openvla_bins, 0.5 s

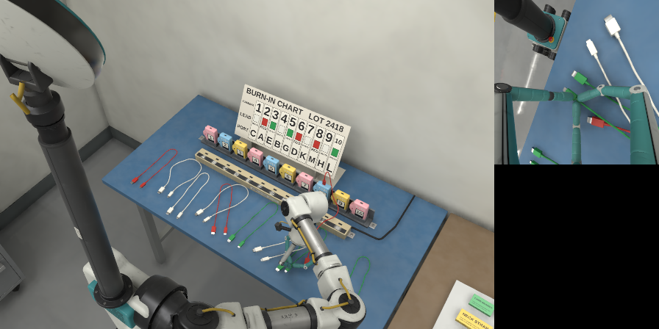R 145 361 1687, -20 81 55, 65 -31 69, 8, tips 0 -13 167, 8 4 167, -8 4 167. Base. Camera 2300, -4 -66 -75

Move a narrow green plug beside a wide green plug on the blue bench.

132 112 118 128 128 128 2 128 135 128 128 128 128 128 128 128 128 128 128
